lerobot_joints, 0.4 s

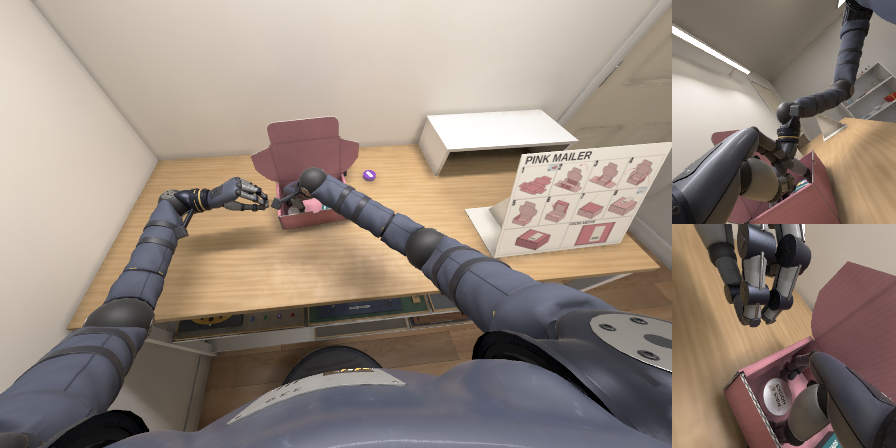R joints 46 7 -54 72 27 -63 20, 619 34 822, 0 0 -100, 87 49 0, 67, tips 15 7 124, 23 87 125, 6 91 125, -10 41 64, -22 39 57. L joints 38 24 -22 57 120 -85 -91, 570 122 920, 1 -79 -62, -1 62 -79, 5, tips 15 -36 125, 23 -57 125, 6 -57 126, -10 -40 66, -21 -39 60. Torso joints 711. Base. Head -10 55. Camera 122 -13 1412, 57 -10 -81, -18 -98 0
{"right_j1.pos": 46.0, "right_j2.pos": 6.7, "right_j3.pos": -53.6, "right_j4.pos": 72.2, "right_j5.pos": 27.4, "right_j6.pos": -62.7, "right_j7.pos": 20.1, "right_grip.pos": 70, "right_thumb_x.pos": 14.9, "right_thumb_y.pos": 7.1, "right_thumb_z.pos": 124.4, "right_index_x.pos": 23.5, "right_index_y.pos": 86.5, "right_index_z.pos": 125.2, "right_middle_x.pos": 6.3, "right_middle_y.pos": 91.2, "right_middle_z.pos": 125.3, "right_ring_x.pos": -10.1, "right_ring_y.pos": 41.1, "right_ring_z.pos": 63.9, "right_little_x.pos": -21.9, "right_little_y.pos": 39.5, "right_little_z.pos": 57.5, "left_j1.pos": 37.8, "left_j2.pos": 23.7, "left_j3.pos": -22.1, "left_j4.pos": 56.9, "left_j5.pos": 120.5, "left_j6.pos": -85.1, "left_j7.pos": -91.0, "left_grip.pos": 5, "left_thumb_x.pos": 14.7, "left_thumb_y.pos": -36.4, "left_thumb_z.pos": 124.9, "left_index_x.pos": 23.3, "left_index_y.pos": -56.8, "left_index_z.pos": 125.5, "left_middle_x.pos": 5.9, "left_middle_y.pos": -56.6, "left_middle_z.pos": 125.6, "left_ring_x.pos": -10.0, "left_ring_y.pos": -40.2, "left_ring_z.pos": 66.3, "left_little_x.pos": -21.4, "left_little_y.pos": -39.3, "left_little_z.pos": 59.8, "t1.pos": 711.1, "forward.pos": 0.0, "left.pos": 0.0, "turn_left.pos": 0.0, "pan.pos": -10.1, "tilt.pos": 54.5}

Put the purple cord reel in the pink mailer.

{"right_j1.pos": 50.3, "right_j2.pos": 9.0, "right_j3.pos": -50.3, "right_j4.pos": 82.6, "right_j5.pos": 30.3, "right_j6.pos": -74.7, "right_j7.pos": 21.9, "right_grip.pos": 67, "right_thumb_x.pos": 15.0, "right_thumb_y.pos": 7.3, "right_thumb_z.pos": 124.4, "right_index_x.pos": 23.4, "right_index_y.pos": 86.5, "right_index_z.pos": 125.3, "right_middle_x.pos": 6.3, "right_middle_y.pos": 87.0, "right_middle_z.pos": 125.3, "right_ring_x.pos": -10.1, "right_ring_y.pos": 40.2, "right_ring_z.pos": 65.9, "right_little_x.pos": -20.9, "right_little_y.pos": 39.5, "right_little_z.pos": 59.2, "left_j1.pos": 37.8, "left_j2.pos": 23.7, "left_j3.pos": -22.1, "left_j4.pos": 56.9, "left_j5.pos": 120.5, "left_j6.pos": -85.0, "left_j7.pos": -91.0, "left_grip.pos": 6, "left_thumb_x.pos": 15.4, "left_thumb_y.pos": -37.1, "left_thumb_z.pos": 124.3, "left_index_x.pos": 23.6, "left_index_y.pos": -56.9, "left_index_z.pos": 125.8, "left_middle_x.pos": 5.9, "left_middle_y.pos": -57.2, "left_middle_z.pos": 125.2, "left_ring_x.pos": -10.1, "left_ring_y.pos": -40.4, "left_ring_z.pos": 66.0, "left_little_x.pos": -21.1, "left_little_y.pos": -38.6, "left_little_z.pos": 59.9, "t1.pos": 711.0, "forward.pos": 0.0, "left.pos": 0.0, "turn_left.pos": 0.0, "pan.pos": -10.1, "tilt.pos": 54.5}
